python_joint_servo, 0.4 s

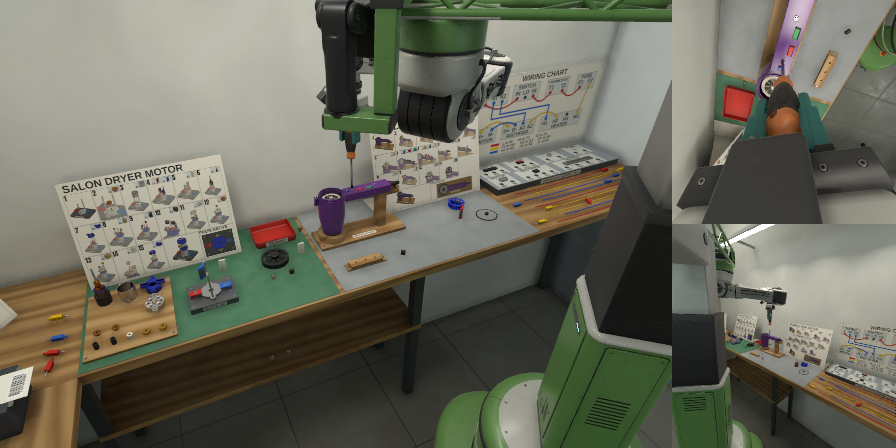R joints 110 84 -84 133 90 -98 134, 579 -328 332, 0 0 -100, -93 37 1, 33. Torso joints 524. Base. Camera 268 768 793, 26 -79 -55, -96 -29 -3
arm.servo_j([1.915, 1.470, -1.468, 2.318, 1.570, -1.718, 2.344])
arm.gripper.move(0.033)
torso.move(0.524)
base.move(0.000, 0.000, 0.000)

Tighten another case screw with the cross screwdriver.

arm.servo_j([1.912, 1.463, -1.475, 2.314, 1.554, -1.715, 2.882])
arm.gripper.move(0.024)
